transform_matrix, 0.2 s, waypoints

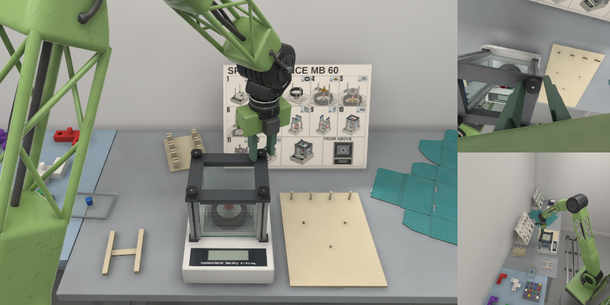R 755 -18 200, 0 0 -100, 88 -48 0, 35. Base. Camera 130 -398 814, 61 47 -64, 60 -80 -1
matrix: 0.476 0.879 0.003 0.755 0.879 -0.476 0.001 -0.018 0.002 0.002 -1.000 0.200; gripper: 0.035
base: 0.000 0.000 0.000

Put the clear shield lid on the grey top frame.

matrix: 0.475 0.880 0.006 0.755 0.880 -0.475 0.000 -0.018 0.003 0.005 -1.000 0.237
